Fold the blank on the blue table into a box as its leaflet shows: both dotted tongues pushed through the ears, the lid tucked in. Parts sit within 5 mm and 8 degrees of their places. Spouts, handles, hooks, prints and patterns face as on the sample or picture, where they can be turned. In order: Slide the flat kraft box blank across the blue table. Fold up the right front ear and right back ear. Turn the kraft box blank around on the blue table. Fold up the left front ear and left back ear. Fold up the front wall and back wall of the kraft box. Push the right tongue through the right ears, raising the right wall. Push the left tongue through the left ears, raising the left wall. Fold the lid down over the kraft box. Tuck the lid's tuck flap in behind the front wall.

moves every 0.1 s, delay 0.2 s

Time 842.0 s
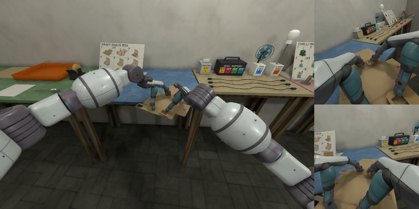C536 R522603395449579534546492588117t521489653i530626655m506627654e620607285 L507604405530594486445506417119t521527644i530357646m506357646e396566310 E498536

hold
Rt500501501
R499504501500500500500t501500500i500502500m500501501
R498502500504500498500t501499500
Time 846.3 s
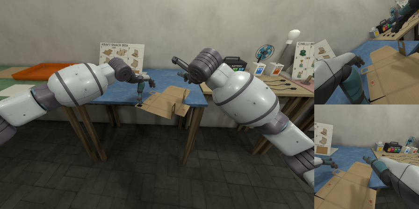C536 R531582391468592521546496589018t579616600i529651643m505659647e619589298 L485596412519598510461516409119t521527644i530357646m506357647e382559303 E498536

Rt454451495i501468497
Rt454451495i500488498
Rt457451489i499495499m500499492
Rt463455490
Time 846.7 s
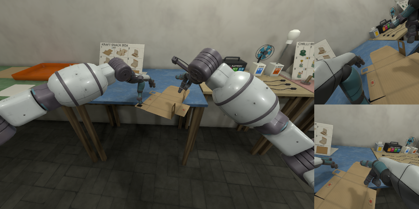C536 R531582391468592521546496589000t574604612i524572657m508555599e619589298 L485596412519598510461516409119t521527644i530357646m506357647e382559303 E498536

Rt471462495i498508501m500500504
Rt482483502i497547498m498512536
Rt499481513i501581482m497565561
Rt511490508i510586466m497619536
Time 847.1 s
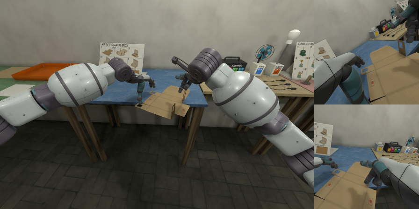C536 R531582391468592521546496589000t578606608i523579658m508554597e619589298 L485596412519598510461516409119t521527644i530357646m506357647e382559303 E498536

Rt509507490i511561464m500617500
Rt503525472i508529475
Rt490523480i506510489
Rt488515488i505505494m500510490
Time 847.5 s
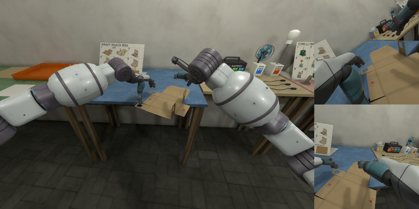C536 R531582391468592521546496589045t587606609i530670628m506673641e619589298 L485596412519598510461516409119t521527644i530357646m506357647e382559303 E498536

Rt495504498i504501498m500507493
Rt501497503i498490510m500496504
Rt499481512i490454530m499449527
Rt488464516i488414531m500390512
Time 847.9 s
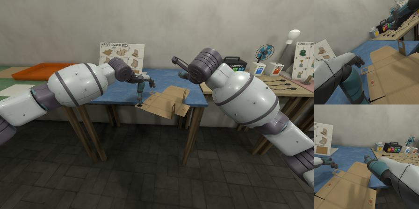C536 R531582391468592521546496589035t575625593i535673625m506689627e619589298 L485596412519598510461516409119t521527644i530357646m506357647e382559303 E498536

Rt471450509i494405518m502381466
Rt461448496i499437503m503419443
Ri502475497
Rt481480493i500495499
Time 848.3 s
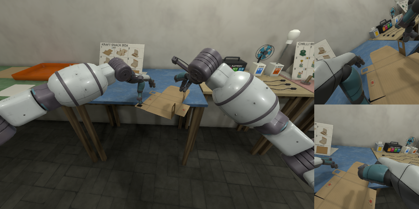C536 R531582391468592521546496589000t556585609i524578658m507567626e619589298 L485596412519598510461516409119t521527644i530357646m506357647e382559303 E498536

Rt491495496i501496499m500499493
R498501502501499499500t498498498i500496499m500500495 L499500501501500501500t500499501i500502502m500503502
R491506509503495494500t498498498i501496499 L494501502504497502500t500495503i500506504m500506504
R484513517506492490500i501496499 L489503503507494503500t500492505i500509505m500509505
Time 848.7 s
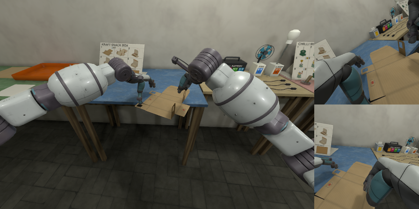C536 R531582391468592521546495589000t532556601i525565655m508554596e619589298 L485596412519598510461516409119t521527644i530357646m506357647e382559303 E498536

R480518521507490487500 L486506503507493504500t500489506m500506503
R481520520508489487500t499500500i500497499 L489507504506494504500i500506503m500506503
R485524518508489487500 L494507503505497502500t500496503i500504503m500505503
R489529516508489487500e499504499 L497509501503498501500t500497501
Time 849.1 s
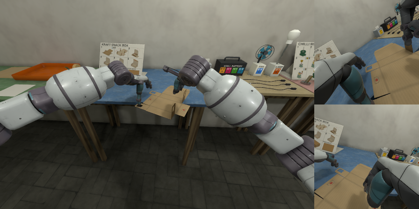C536 R525588398479595525534483592000t530554600i526561654m508554593e616589300 L480598414513597519467522408119t521518649i530366651m506365652e380560301 E498536

R491531512508489487500e502504497 L498511500t500497501i500503501m500502501
R493530509508489487500e505505495 L499512500t500498501i500502501
R496527505508489488500e507505493
R498522501507490489500e508504492
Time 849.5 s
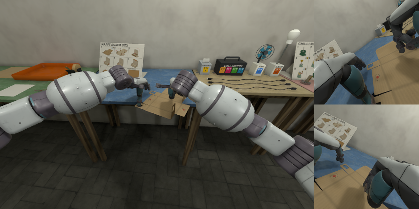C536 R521599404493594533514468594000t530554600i526560654m508554593e614590301 L478602415511597523470525408119t521514651i530370653m506369654e379563300 E498536

R499512499505494493500e506502494 L501499500
hold
L500501500
hold
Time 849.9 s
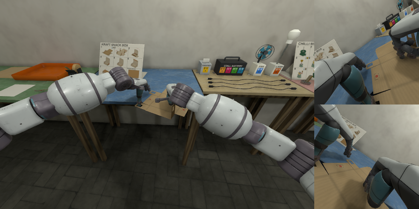C536 R520606405501591540499460591000t530554600i526560654m508554593e616591299 L479603415511597523469525408119t521514652i530370653m506369654e379564300 E498536

R500502501500499500500 L500500499
R501502501500495500500 L500500492500497499500
R502502501500491500500 L500501483500492498500e493503494
R502502502500487500500i500499500 L502502474499488497500
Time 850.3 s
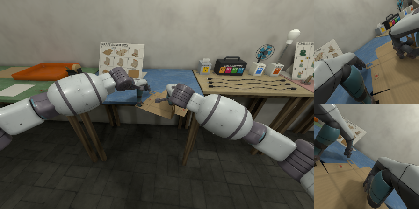C536 R520606405500591541498459591000t530554600i526560654m508554593e617591299 L479603414511597523470525408119t521514652i530370653m506369654e379564300 E498536

R502502503500483500500 L504502469499486497500
R502502503499481500500 L507502467498485497500t501501500
R502502502499481501500 L509502468499485497500e501509498
R502502502499481501500 L513502469499485496500t500502499e505509501
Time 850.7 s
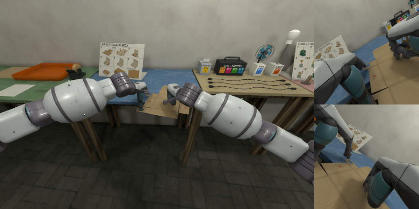C536 R520606406493591540480459589000t530554600i526559654m508554593e622589296 L480603403511596524487526404119t521513652i530370653m506369654e377567297 E498536

R502502502500481501500 L515502470499485496500e509510504
R501502502500481500500 L518501472499485496500t500502499e514511507
R502502502499481500500 L520502474499485497500
R501502502499481501500e510474502 L523502476499485497500t500503499
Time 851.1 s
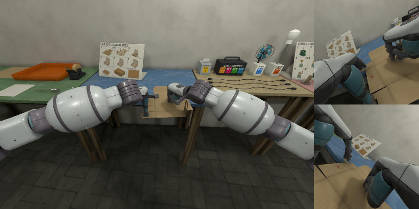C536 R520606406482591537457459581000t530554600i526559653m508554593e629583294 L485603391512596526510525404119t522513652i530370653m506369654e378571297 E498536

R502503503499481501500 L525502478500485497500
R502503503499481501500 L527501480500485497500
R501503503499481500500 L528502482500485497500
R501502503500481500500 L530501485500485497500e539511517
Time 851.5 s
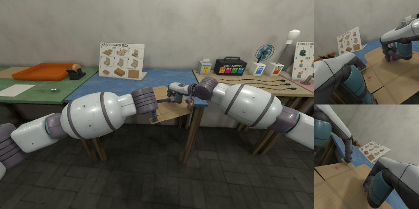C536 R520607406473592530438460567000t530554600i526559653m508554593e633573294 L494604381512595529532524408119t522514652i530370653m506369654e386577301 E498536

R500502503500481500500 L530502488500486497500e541509517
R500502502499483501500 L528501491501487497500e539508515
R499502501499485501500 L523501494501489498500t499501499
Ri500501500 L512494496501493498500
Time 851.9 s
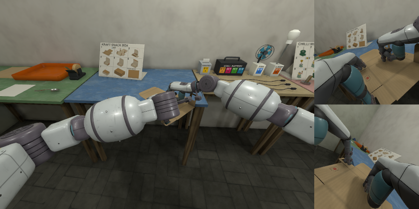C536 R520606407466591522422460548000t530554600i526559654m508554593e632571297 L505604376511594532552522417119t522515651i530370653m506369654e401581307 E498536

R499502500500496500500 L502487497501496497500t499501499i500501500m500501500
R499501500 L493482495502497494500t500502498
L489483492503497491500t500503498i500501500m500502500
R500498500i500502501 L481491486505496487500t499504498e474511484
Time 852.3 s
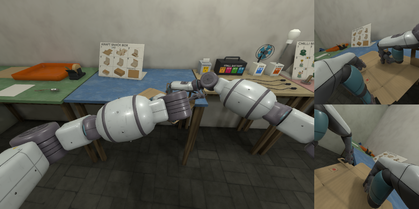C536 R520606407463591518418459540000t530554600i526559653m508554593e628574298 L509600374512593536561522423119t521514651i530372654m506370654e410583310 E498536

R503496500i499503501 L475501480506495484500t498504498i500497499m500502500e465519475
R513496499498500497500 L471515478507494483500e460527466
R522497498497500495500i499501500 L472524481507494484500t499497502i500497499m500502500e463530462
R519503499498500496500i500499500 L481531488507494484500t499497502e472531463
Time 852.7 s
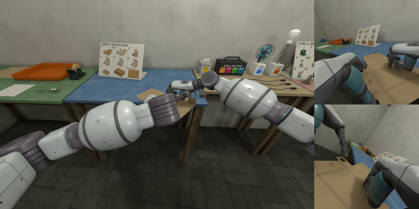C536 R521605407464591518418460540000t530554600i526561654m508554593e628573298 L501598368527586544569515429119t521517649i529376655m506372654e401588304 E498536

R509509499i500498500 L490533495506494484500t500494503m500502500e482530467
R501508501 L496529500505495487500t501496502e491525475
L498520502504496490500e495517483
L500510501t501498501
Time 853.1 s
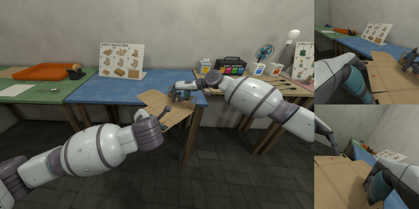C536 R527606406468593516416464541000t530554600i526561654m508554593e631572297 L495610364540574554577505436117t520513652i529377655m506373654e389601289 E498536

hold
L500501501
Ri500499500
hold
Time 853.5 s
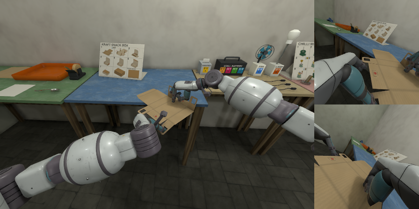C536 R527606406468593516416464541000t530554600i526560654m508554593e630572297 L495613364544569557579501438114t521510653i529377655m506374654e387605285 E498536

hold
R500504500 L501500501
Ri500498499 L501500502
hold
Ri501497499
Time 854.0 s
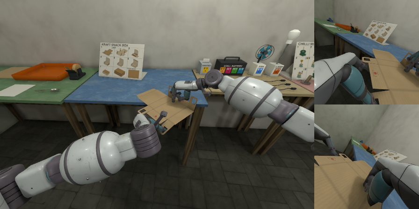C536 R527606406468593516416464541000t530554600i526561654m508554593e631572297 L495613365543569557579502438114t521510653i529377655m506374654e387605285 E498536

hold
hold
R501503504500498499500i500496499 L504501502500497500500t501499500
R501503509500495499500 L508500504500495500500
R502503515500493500500 L514501506500493500500t500499500
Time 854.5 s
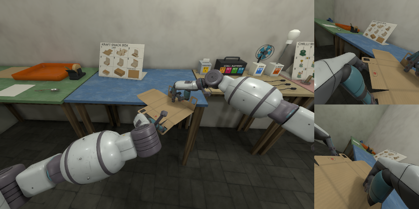C536 R527606406468593516416464541000t530554600i526561654m508554593e631572297 L495613365544569557579502438115t521510653i529377655m506374654e387605285 E498536

R502502518500492500500e480500516 L516500507500491500500t499501500
R502502519500491500500 L518501508500491500500
R502502519500491499500i500499500 L517500508500491500500e532503515
R501502516500493499500 L514500507500492500500
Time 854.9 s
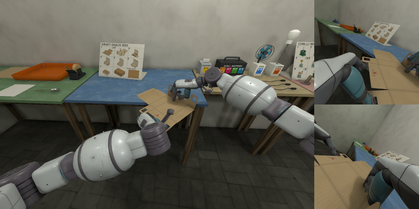C536 R528606411466593513413464533000t530554600i526559653m508554593e625573301 L499613367538569561584501446113t522509653i529377655m506374654e397608289 E498536

R501502512500495499500 L511499506500494500500
R500502507500497500500 L507501503500497500500
hold
hold
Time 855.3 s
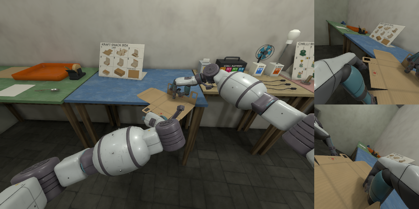C536 R529606417465593510410464524000t530554600i526558653m508554593e616572308 L505613370531569565590501456114t521510653i529377655m506374654e408609294 E498536

hold
hold
R500503500 L499499502494500505500
L500496503489500509500e509482517
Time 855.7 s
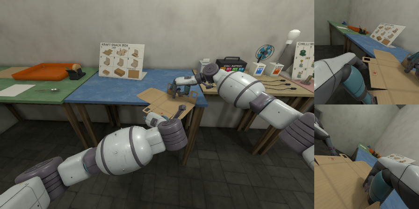C536 R529606418465593509410464523000t530554600i526558653m508554593e615572308 L506613370531569565590501456114t521510653i529377655m506374654e409610294 E498536

L508493502490502508500e504458531
L511495500494503504500e494436538
Ri500501500 L504498500495502503500e489423537
L491499501495498504500e488421530
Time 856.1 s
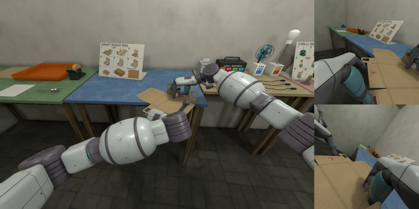C536 R529606418465593509410464523000t530554600i526558653m508554593e615572308 L507612370525578557589504455114t521510653i529377655m506374654e411602301 E498536

L487498502494497504500t500501500e493443519
Ri499503501 L492498501494498504500e499472509
Ri499503501 L499499500494500503500
L501498501495501503500
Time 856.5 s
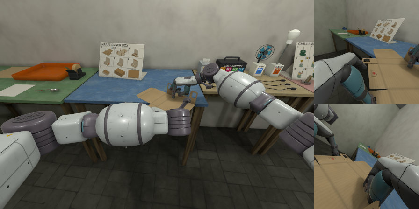C536 R529606418465593509410464523000t530554600i526560653m508554593e615572308 L505611371520582553590506456115t521511653i529377655m506374654e407573313 E498536

L501495501493500506500e508485507
L500490500489500509500e514461514
L500484499488500510500e514449516
Ri500501500 L499481499491500508500e510452512
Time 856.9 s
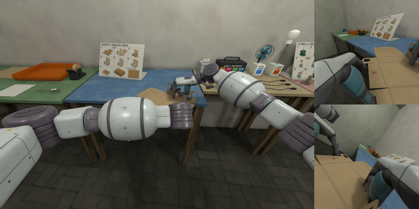C536 R529606418465593509410464523000t530554600i526561654m508554593e616572308 L505610370515588545589508455115t521510653i529377655m506374654e410569315 E498536

L499482498494500504500e506461507
Ri500500499 L498482499e500465503
L498483499e501469502
Ri501493497 L499484499e500474501
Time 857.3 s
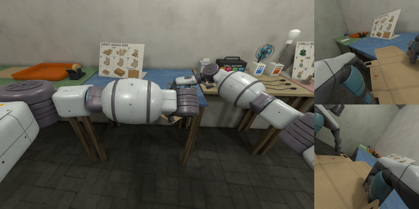C536 R529606418465593509410464523000t530554600i526561654m508554593e615572308 L504603369507593535588511454114t521510653i529377655m506374654e414550320 E498536

R500503500i501491497 L500489500e499484500
Ri502489496
Ri502490497
Ri501494498
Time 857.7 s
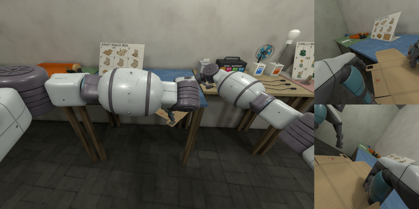C536 R528606418465593509410464523000t530554600i526558652m508554593e615572308 L504598369507593535588511454114t521510653i529377655m506374654e414540320 E498536

Ri501492497
Ri501492496 L506500512501505498500
L514500527502512495500
L518499538503517493500e490496497
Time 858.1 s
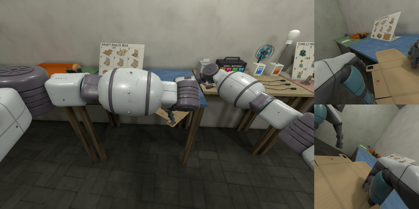C536 R528606418465593509410464523000t530554600i527554651m508554593e615572308 L504598369507593535588510454114t521510653i529377655m506374654e414540320 E498536

Ri501496498 L519499541503519492500e487497496
L520498542504519492500e488501496
L520498542504519492500e491505497
L517504538504518492500e489509496
